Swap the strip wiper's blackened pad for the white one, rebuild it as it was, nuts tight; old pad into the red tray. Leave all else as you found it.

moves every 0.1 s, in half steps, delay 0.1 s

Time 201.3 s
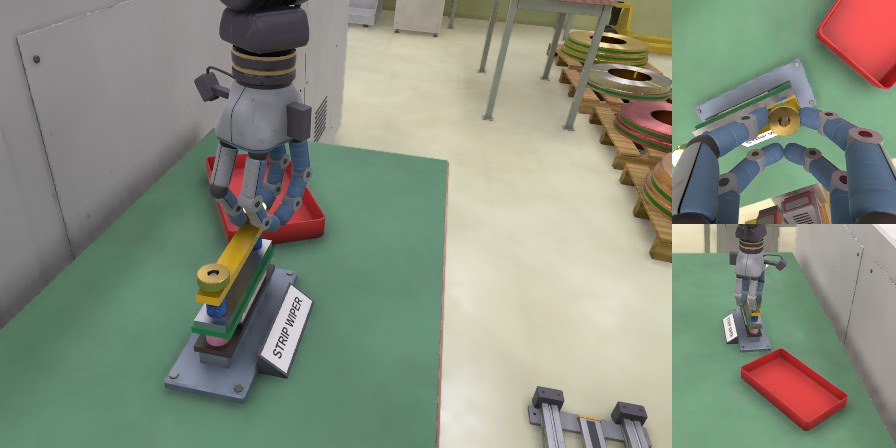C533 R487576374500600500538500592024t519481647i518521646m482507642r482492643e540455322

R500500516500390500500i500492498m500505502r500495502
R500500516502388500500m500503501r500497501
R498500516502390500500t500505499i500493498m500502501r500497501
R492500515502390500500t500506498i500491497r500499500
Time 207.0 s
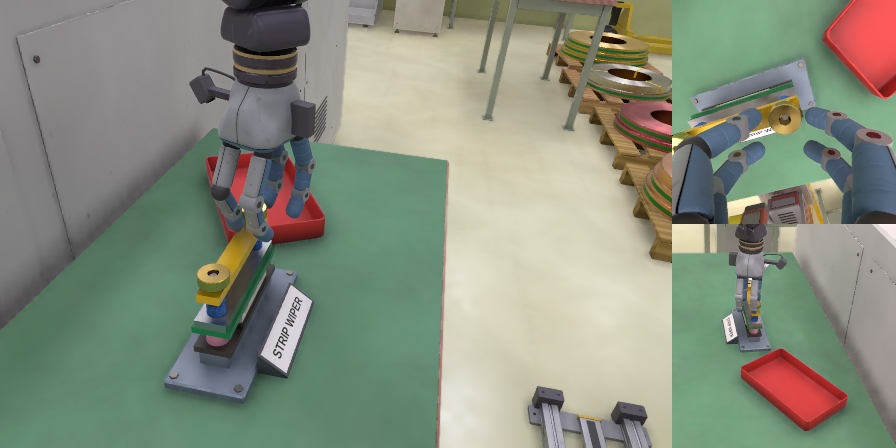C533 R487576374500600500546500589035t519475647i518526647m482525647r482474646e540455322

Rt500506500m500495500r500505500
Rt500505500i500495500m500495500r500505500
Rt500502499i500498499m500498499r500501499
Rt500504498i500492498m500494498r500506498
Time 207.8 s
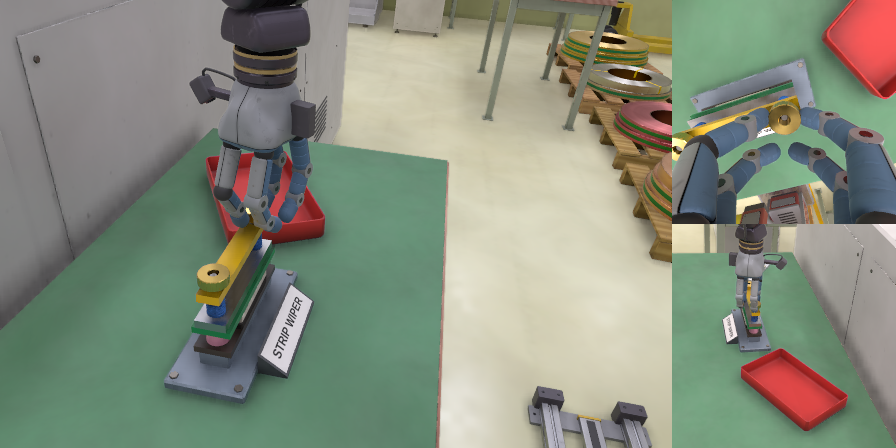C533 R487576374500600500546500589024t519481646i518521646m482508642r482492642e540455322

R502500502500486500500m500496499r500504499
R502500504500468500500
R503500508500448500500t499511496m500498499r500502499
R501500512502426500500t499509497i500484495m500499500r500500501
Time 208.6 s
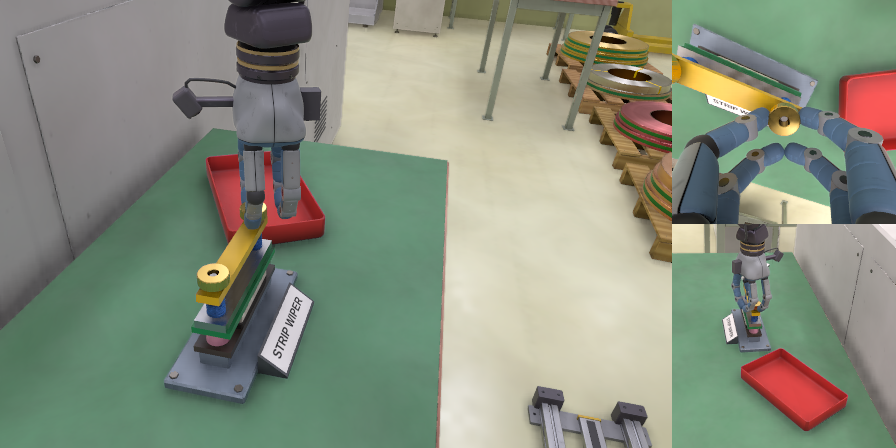C533 R487576377500600500465500594024t519481647i518521647m482508643r482492643e540456323

R492500515502382500500t499505498i500492497m500505501r500495501
R487500512502382500500t499504499i500493498m500505502r500495502
R483500508502382500500m500503501r500497501
R483500506500382500500t500509497i500488496m500497499r500503499
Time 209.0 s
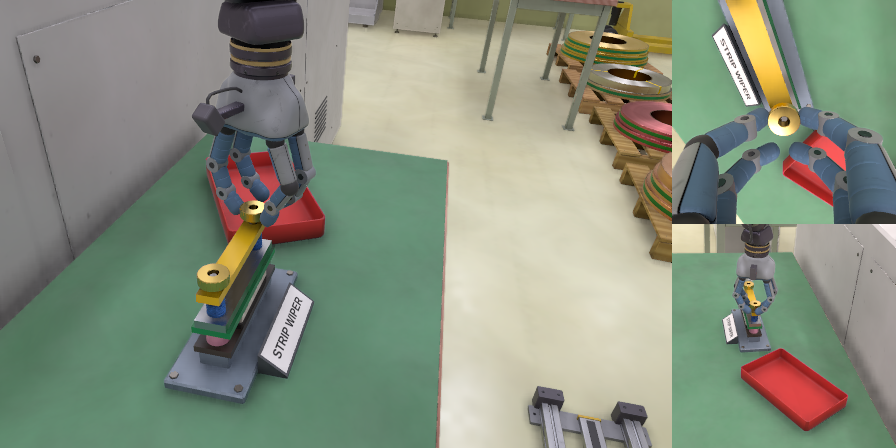C533 R485576380500600500404500529025t519480647i518521647m482513645r482487645e538457325

R482500500500382500500t500511496i500486495m500493497r500506497
R482500498502382502500m500494498r500506498
R483500494502382502500t499510497i500487496m500497499r500503499
R485500490502382500500t499509497i500488496m500501500r500500501
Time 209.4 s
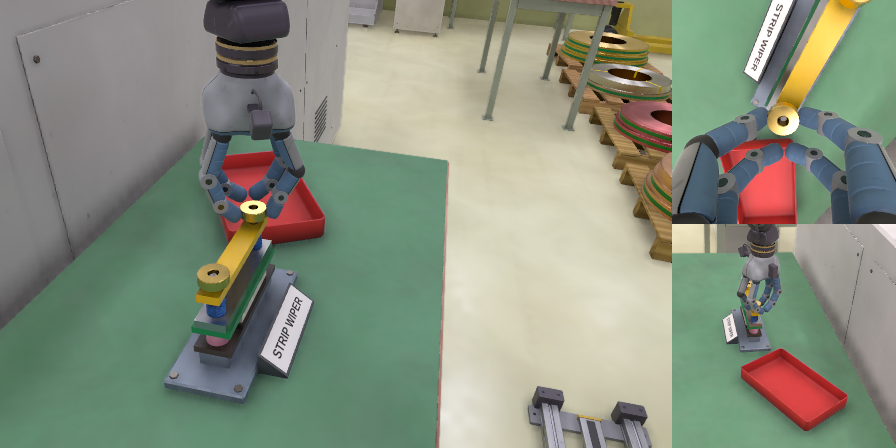C533 R481576379500600500414500450023t520480647i518520646m482508642r482492643e536458325

R485498490502382500500i500490497m500502501r500498501
R488500485500382500500t499507498i500492498m500505502r500496502
R490498485500382502500
R496500482500382500500m500503501
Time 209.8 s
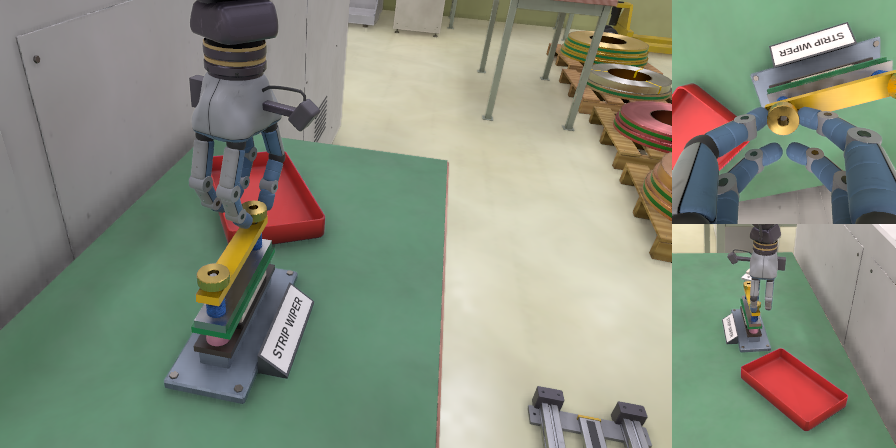C533 R479576377500600500468500405024t519480647i518520647m482511644r482490644e535458325

R502500480500382500500t499507498r500498500
R502500482500394500500
R503500488500416502500t500506498i501493498m500501500
R503500492500446502500t500507498i501493498
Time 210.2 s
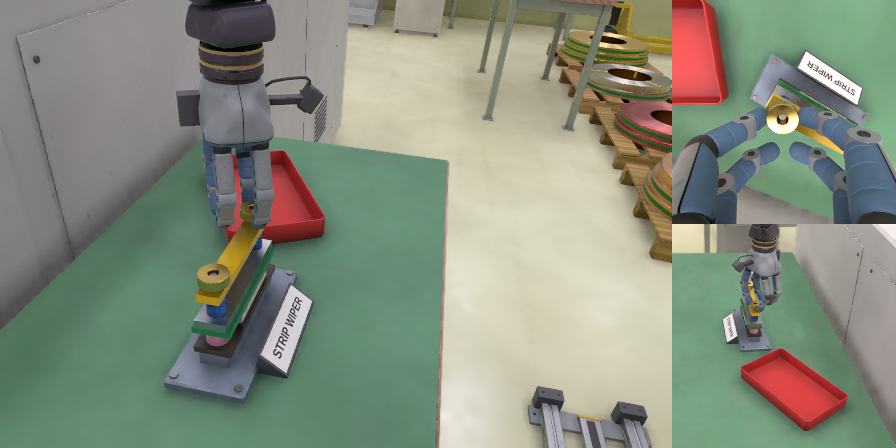C533 R479576374500600500543500410025t519479647i518520647m482512644r482488644e536457323

R502500496500474500500t500508497i501491497m500499500r500501500
Rt499510497i501490497m500497499r500503499
R500500500i501489497m500496499
Ri501489496r500503499
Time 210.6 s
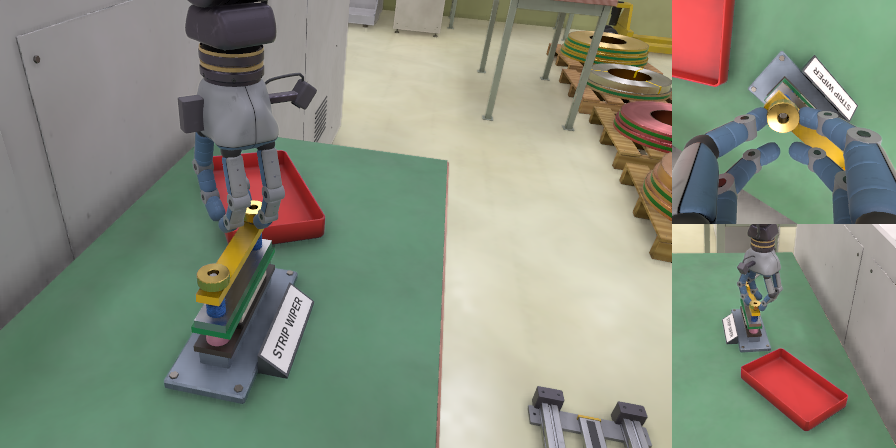C533 R480576373500600500558500419024t519480647i518520647m482511644r482489644e536457322

R500500500500504500500t500505498i500494498m500499500r500501500
R500500500500508500500t501500500i500499500m500502501r500498501
R498500502500520500500t500499500i500501500m500503501
R498500504500534500500i500501500m500503501r500497501
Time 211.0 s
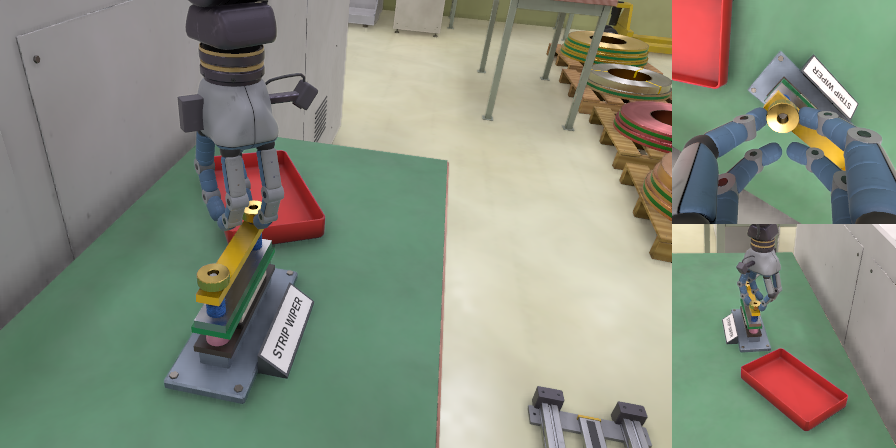C533 R479576373500600500552500415027t519478647i518521647m482511644r482489644e536457322

R497500508500560500500t500499500i500501500m500503500r500497500
R497500512500588500500i500501500m500503500r500497500
R498500516500608500500t500496499i500505500m500506500r500494500
R500500518498616500500t500492499i500507500m500512502r500488502
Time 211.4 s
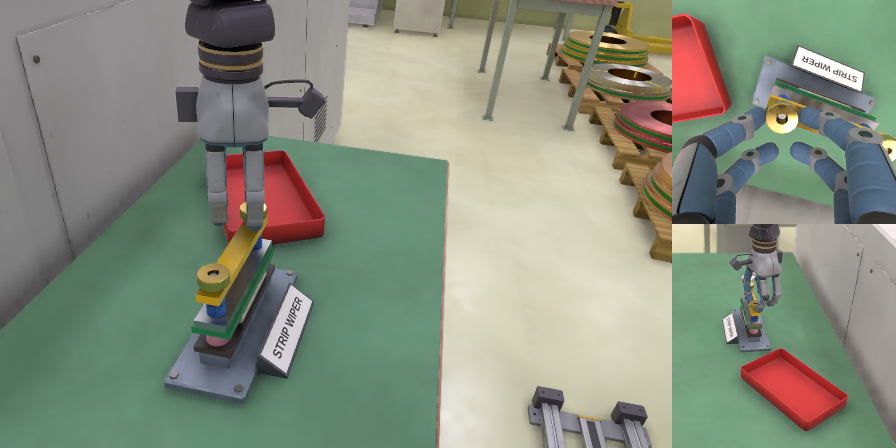C533 R479576376500600500499500400030t519476647i518523647m482515644r482485644e535458324

R504500518498616500500t500494499m500512502r500488502
R508500517498616500500t500498500i500503500m500510502r500490502
R512500515500616498500
R513502511500616498500
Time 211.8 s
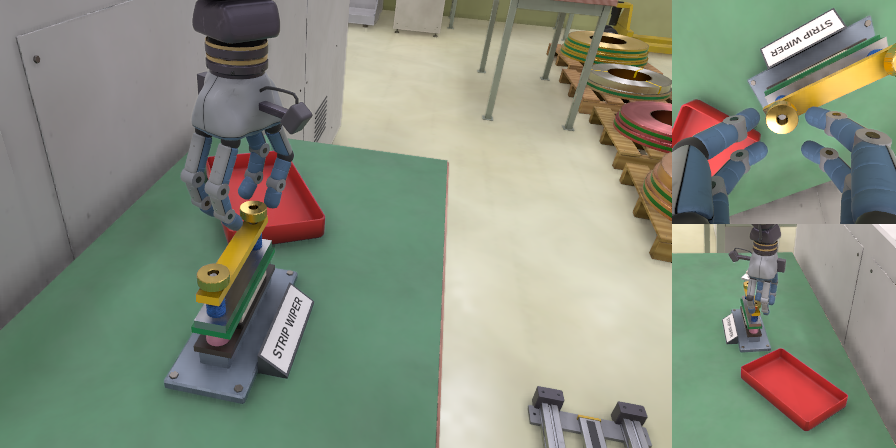C533 R480576379500600500427500432041t519471647i518528647m482526646r482473646e536458325

R515502506498616500500
R517500504498616500500m500501500r500499500
R518500502500618500500
R518500498500618500500
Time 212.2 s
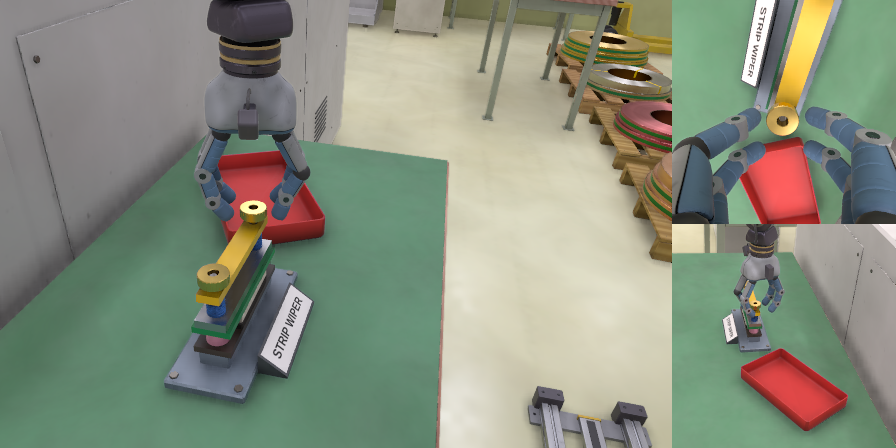C533 R483576380500600500400500507040t519471647i518528647m482528647r482472647e537458326

R518500496500616500500
R515500492498616500500
R513500488498616500500
R511500487498616500500
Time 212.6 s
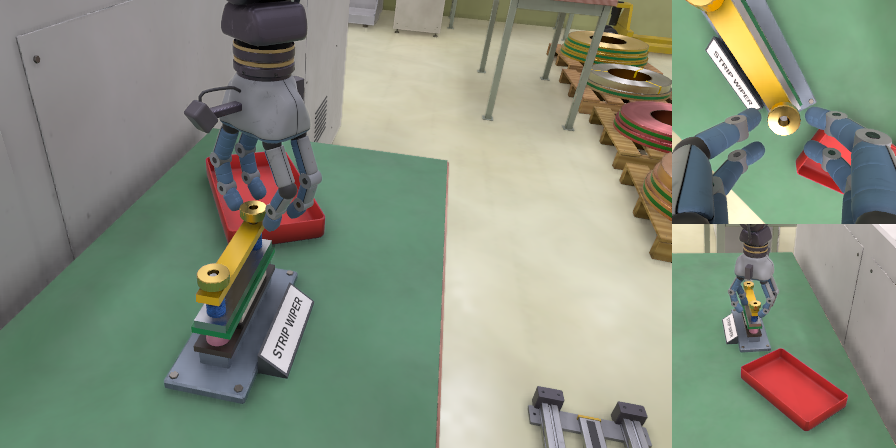C533 R487576379500600500437500577040t519471647i518528647m482528647r482472647e539456324

R506500483498616498500
R504500481500616498500
R500500482500616500500
R498500482500616500500
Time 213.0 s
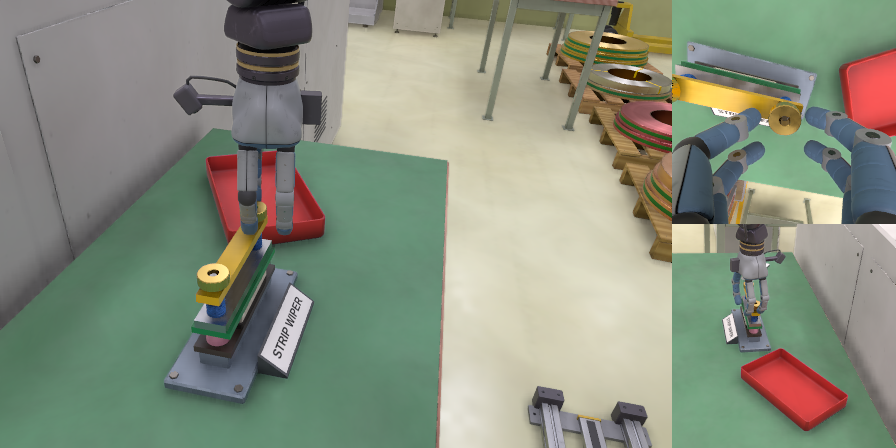C533 R488576375500600500513500599040t519471647i518528647m482528647r482472647e540455322

R494500485498618500500
R490500485498618500500
R486500487498616500500
R485500490500616500500
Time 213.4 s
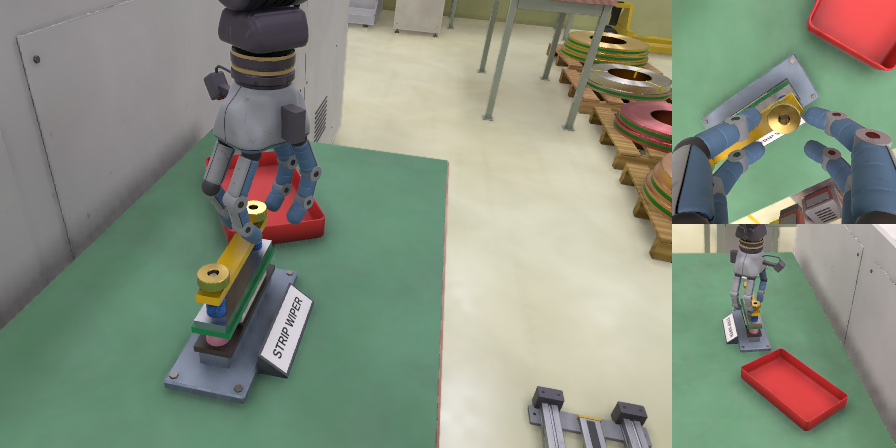C533 R486576372500600500581500559040t519471647i518528647m482528647r482472647e540455321

R483500494500616498500
R482500498498616500500
R486502500498592500500
R494500501500550500500
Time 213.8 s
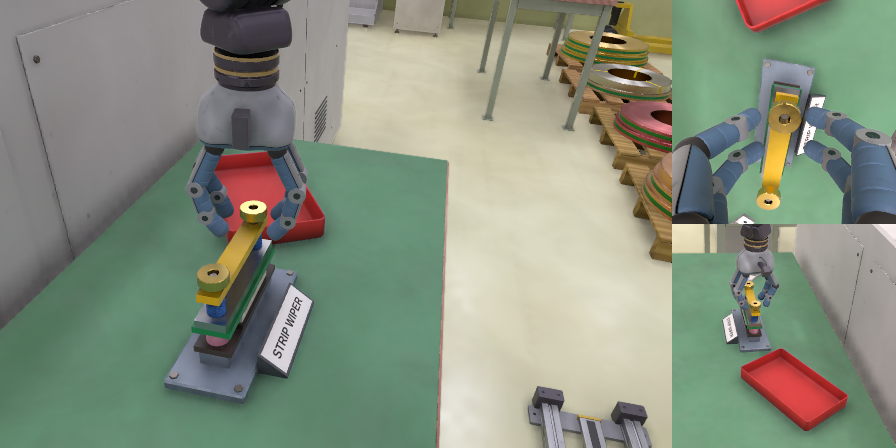C533 R483576371500600500600500492040t519471647i518528647m482528647r482472647e538455321

R498500500
hold
hold
Rt500504500i500496500m500496500r500503500
Rt500507500i500494500m500495500r500505500
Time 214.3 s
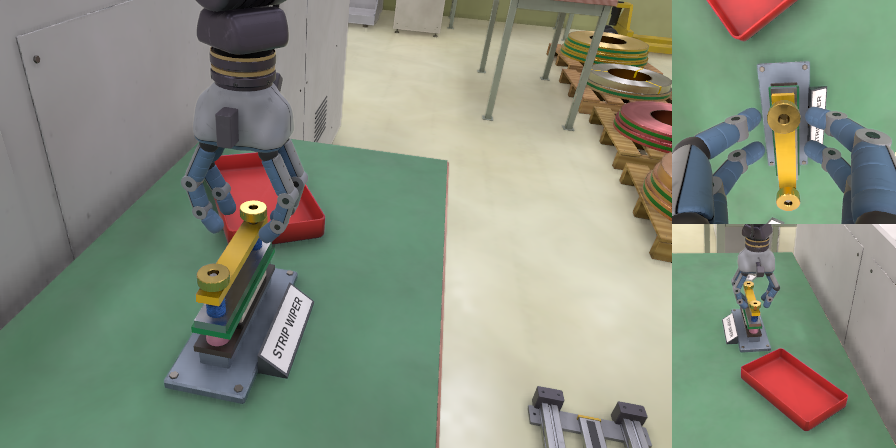C533 R482576371500600500598500480039t519472647i518528647m482527647r482472647e538455321

Rt500505500m500495500
Rt500505500i500494500m500495500r500505500
Rt500505500i500495500m500495500r500505500
Ri500499500m500495500r500505500
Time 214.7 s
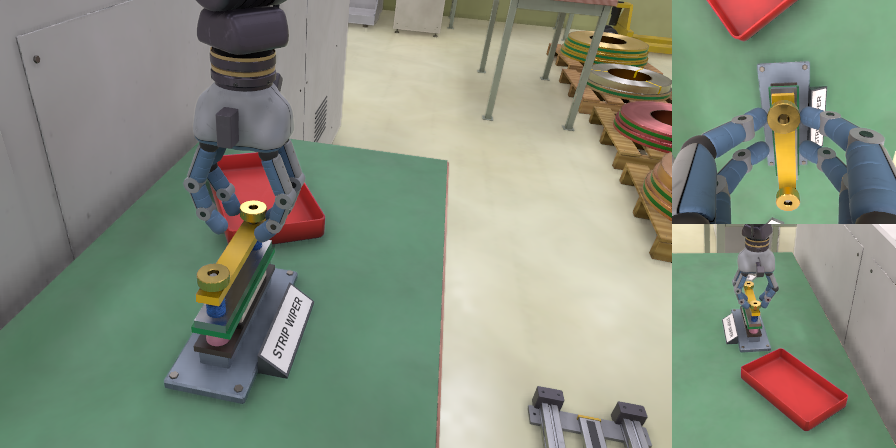C533 R482576371500600500598500480028t519478647i518522647m482522647r482477647e538455321

Rt500503499i500494498m500496499r500504499
Rt500507497i500487496m500491497r500508497
Rt500511495i500481493m500486494r500513494
Rr500512495
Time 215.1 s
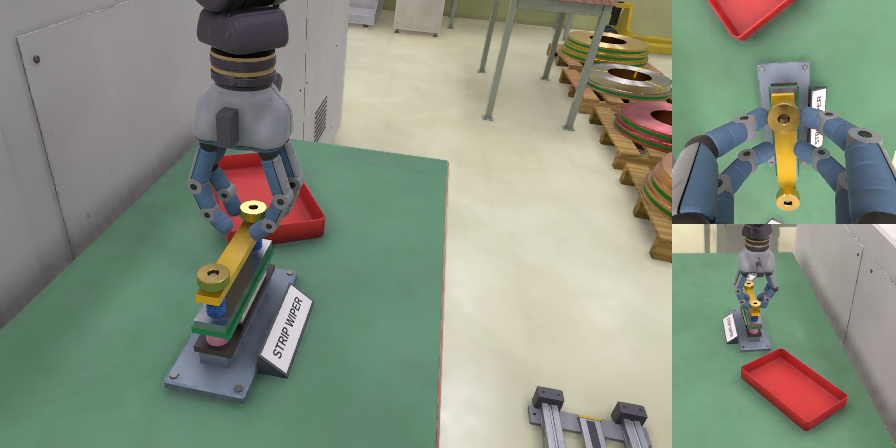C533 R482576371500600500598500480025t519480646i518521647m482512644r482487644e538455321

R500500500500494500500t499513496i500481493m500491497r500510497
R502500500500486500500m500496499r500505499
R504500500500468500500r500503500
R508500499500448500500
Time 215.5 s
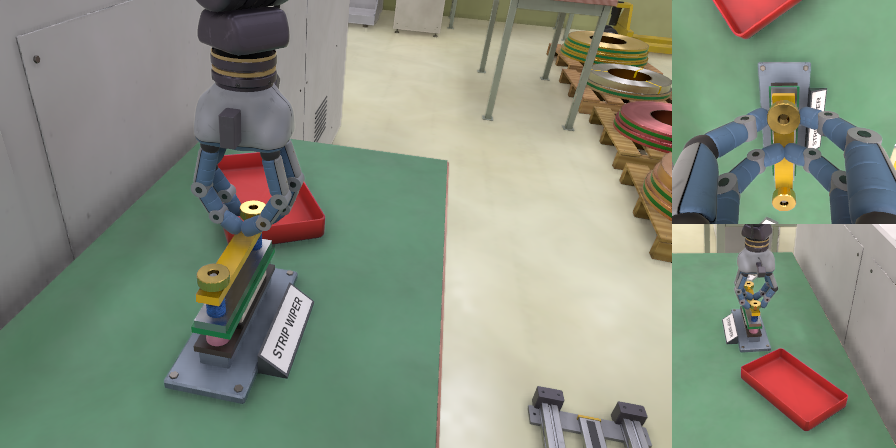C533 R483576371500600500599500486025t518480647i518520647m482506642r482493642e538455321

R512500501500426500500t500510496i500484494m500501500r500499500
R515498504502402500500t500508497i500487496m500503501r500497501
R515498508502388500500t500506498i500489497m500504502r500495502
R513500511500382500500m500504502
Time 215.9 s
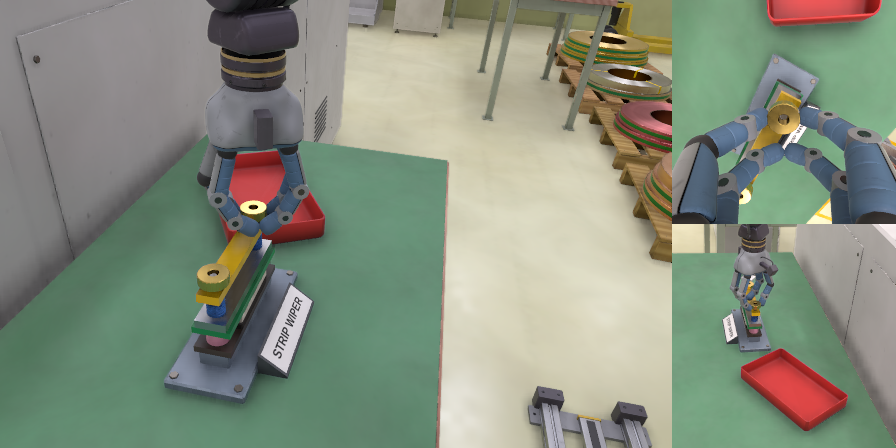C533 R486576372500600500586500551025t519480647i518521647m482509643r482491643e539455321

R512500513500380500500t499508498i500488497m500502501r500498501
R510500515500380502500i500488496
R508500515500380500500
R504500518502380500500t500506498
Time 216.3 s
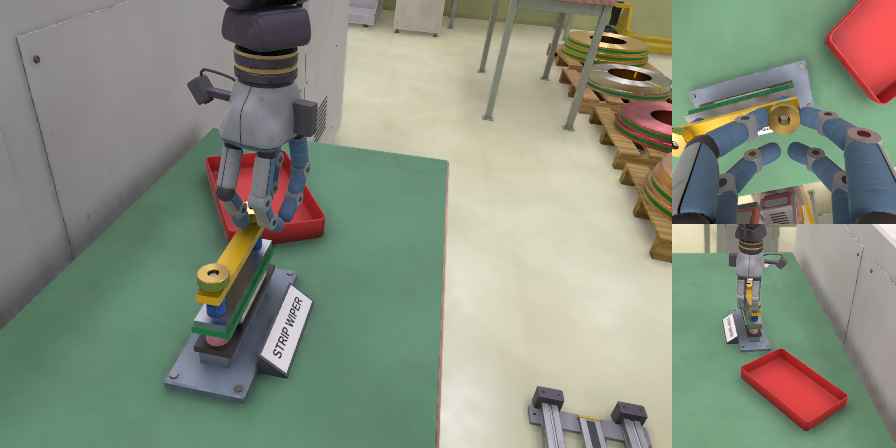C533 R488576375500600500521500598025t519480647i518521647m482511644r482489644e540455322

R498500518502380500500t500506498i500490497m500502500r500498500
R498500516500380500500t500505498i500492498m500503501r500497501
R492500515500380500500m500503501
R489500513502380500500t499506498i500490497m500501500r500499500
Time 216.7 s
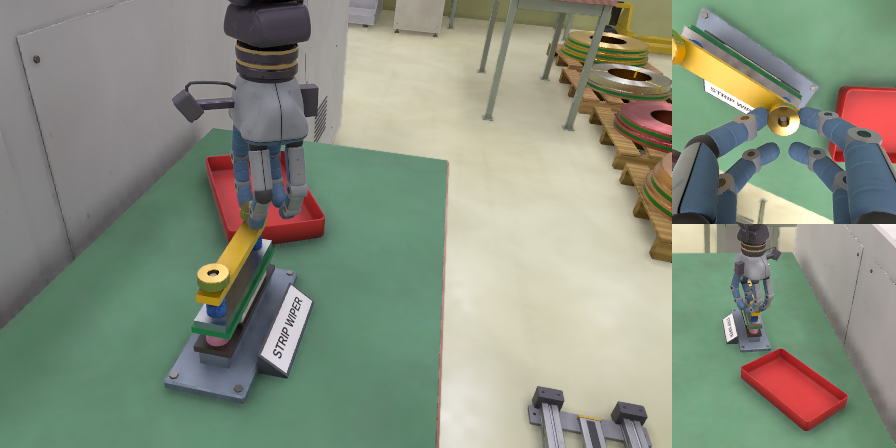C533 R487576378500600500442500581025t519480647i518521647m482513644r482487645e539456324

R487500512502380500500t499507497i500488496m500498499r500502499
R483500508500380500500t499508497i500486495m500496498r500504498
R483500506500380500500t499510497i500484495m500494498r500506498
R482500500500382502500
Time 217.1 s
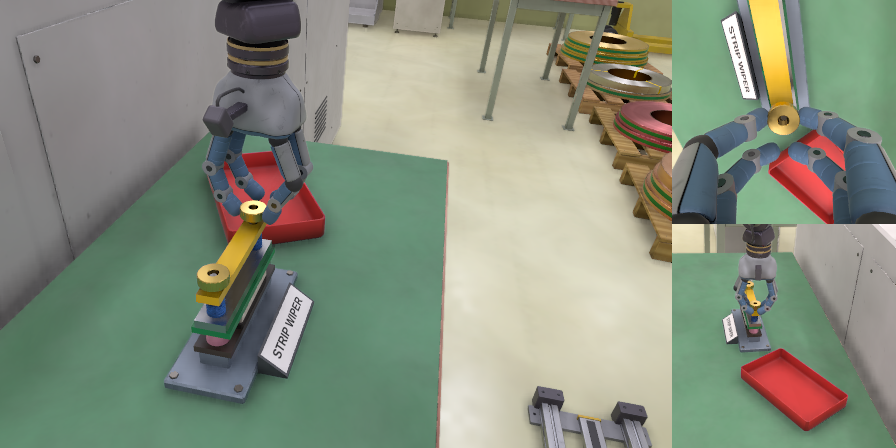C533 R484576380500600500401500511024t519480646i518520647m482510643r482490643e537458326

R482498498502382502500t499512496i500483494m500495498r500505498
R484500498502380502500t499512496i500484495m500497499
R485500492502380500500t499510496i500487495m500501500r500499500
R485500490502380500500t499509497i500490496m500503501r500497501
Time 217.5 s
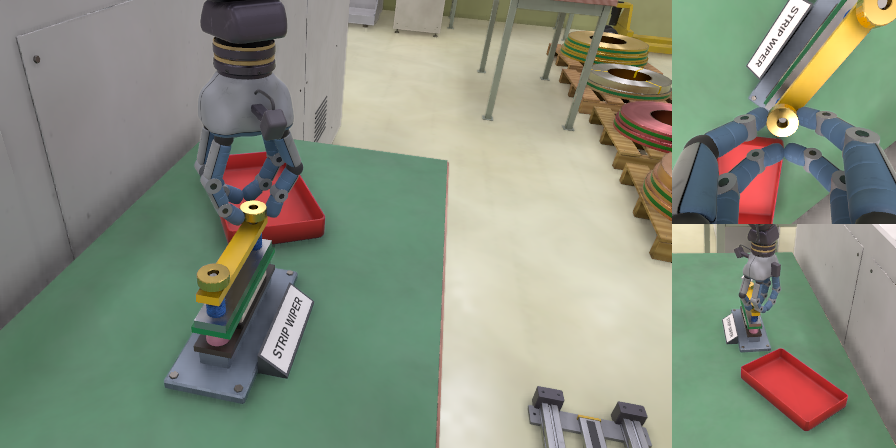C533 R481576379500600500418500443024t519480647i518519647m482507642r482493642e536458325

R488500485502380500500t499507498i500490497m500504502r500496502
R492498485500380502500
R496500482500380500500t499510497i500488496m500500501r500500501
R502500482500380500500t500509497m500499500r500501500
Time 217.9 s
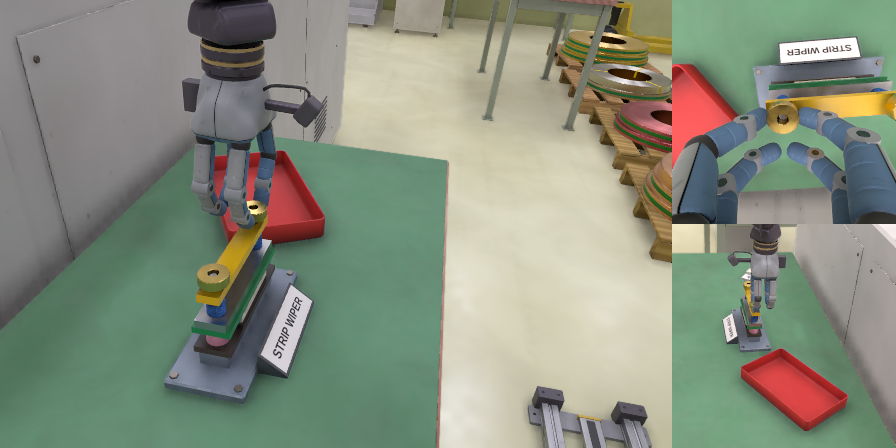C533 R479576376500600500498500400025t519479647i518520647m482510644r482489644e535458324

R500500482502392500500i500489496m500500499r500500499
R505500487500414500500t500508497i500491497m500502500r500498500
R501500492500444500500t499507498i500492498m500503501r500497501
R502500496t499508497i500490497m500501500r500499500
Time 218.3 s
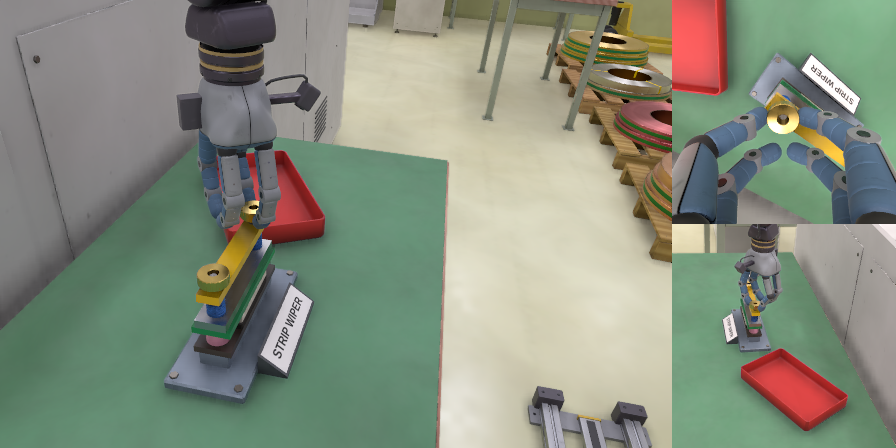C533 R480576374500600500553500415025t519479647i518520647m482510643r482489643e536457323

Rt499510497i500486496m500497499r500503499
Ri500486495m500496498r500504498
Rt499511496i500486495m500496498r500504498
R500500500500502500500t500506498i500493498m500499500r500501500
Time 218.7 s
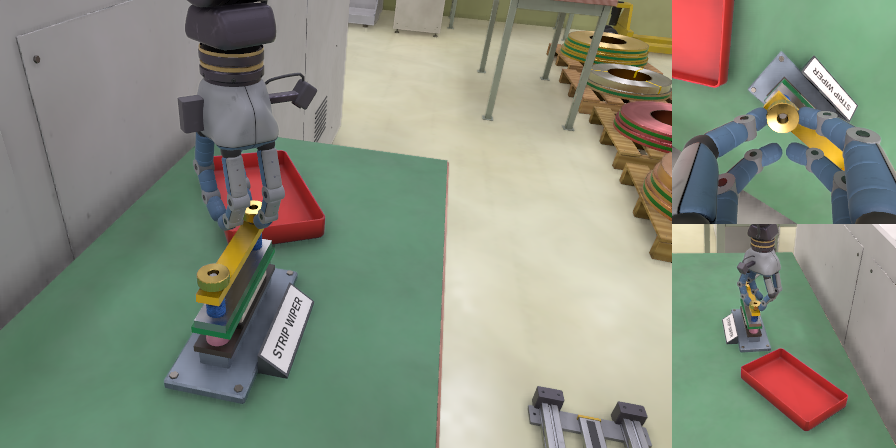C533 R480576373500600500557500418024t519479647i518519647m482508642r482491642e536457322

R500500500500508500500t501500500i500501500m500503501r500497501
R498500502500520500500t500499500
R496500504500534500500i500501500m500504501r500496501
R497500508500560500500t500499500i500501500
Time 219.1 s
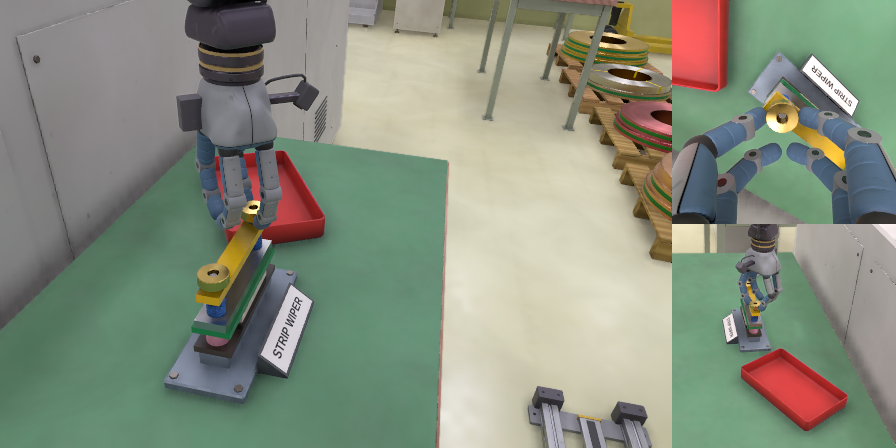C533 R479576374500600500546500411028t519477647i518521647m482511643r482489643e536457323

R498500514500590500500i500501500m500503501r500497501
R500500518498610500500t500496500i500505500m500506501r500494501
R500500518498616500500t500493500i500507500m500513502r500488502
R504500516500618500500t499495499m500513502r500488502
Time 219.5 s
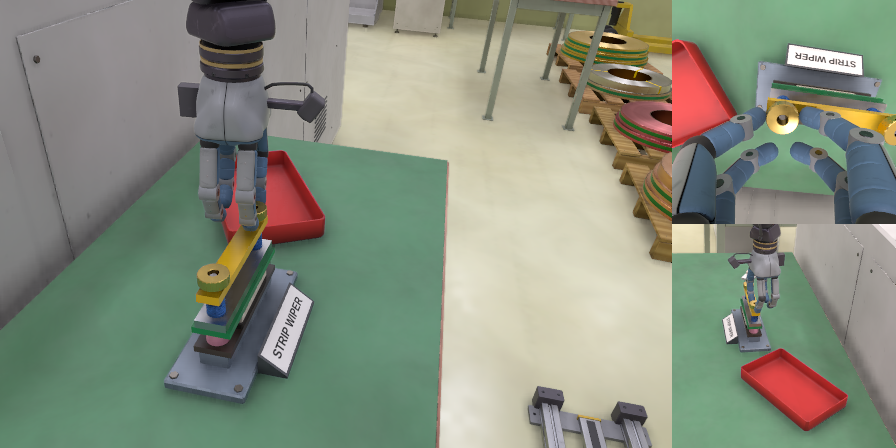C533 R479576377500600500478500402035t519474647i518525647m482517644r482483644e535458324

R508500515500618500500m500510502r500490502
R512500515500620500500t500501499m500506501r500494501
R514500513498620500500t500501500
R517502508498618500500
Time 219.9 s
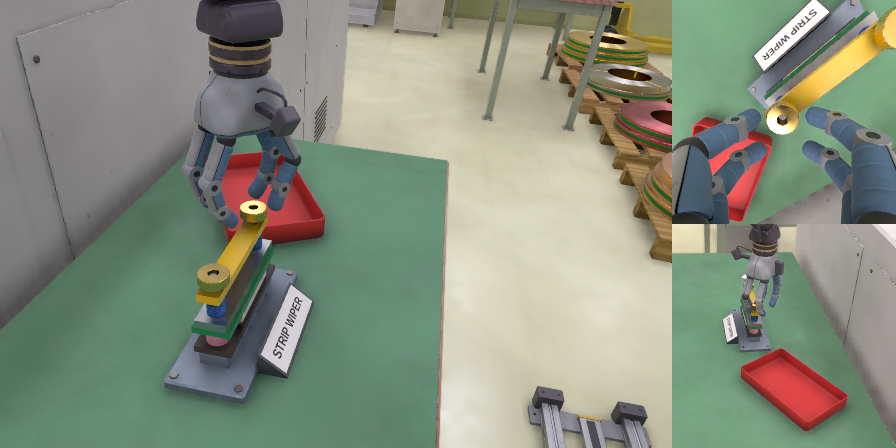C533 R481576380500600500413500451041t519472646i518528647m482527646r482473646e536458326

R519500504498618500500
R518500500500618498500
R518500498500618498500r500499500
R515500494498618500500
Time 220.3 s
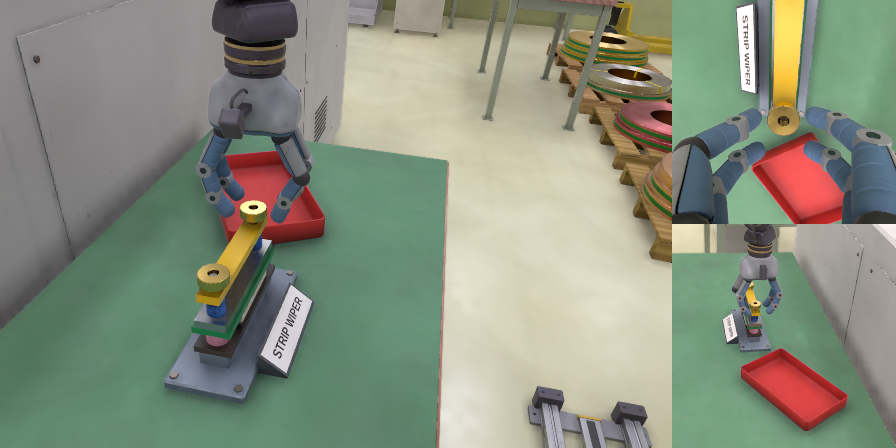C533 R485576380500600500405500531040t519472646i518529647m482527646r482473646e538457325

R515500490498620500500
R513500486500620500500
R510500485500618500500
R507500487500594500500
